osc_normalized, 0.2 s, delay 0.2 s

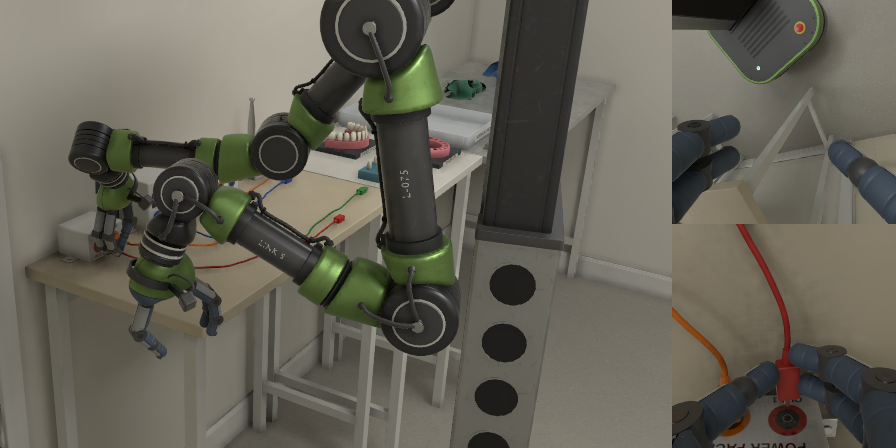R 638 -213 40, 5 -1 -100, 20 98 0, 8, tips 0 -11 144, 12 12 146, -12 16 147. L 331 211 126, -15 -30 -94, 69 65 -32, 59, tips 0 39 145, 12 -37 147, -12 -37 147. Base. Camera -80 1243 769, 18 -91 -39, -98 -21 5

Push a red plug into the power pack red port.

[0.035, -0.014, 0.001, 0.000, 0.000, 0.000, 1.00, 0.000, 0.000, 0.000, 0.000, 0.000, 0.000, 0.000, 0.000, 0.000, 0.000, 0.000, 0.000, 0.000, 0.000, 0.000, 0.06, 0.000, 0.000, 0.000, 0.000, 0.000, 0.000, 0.000, 0.000, 0.000, 0.000, 0.000, 0.000]
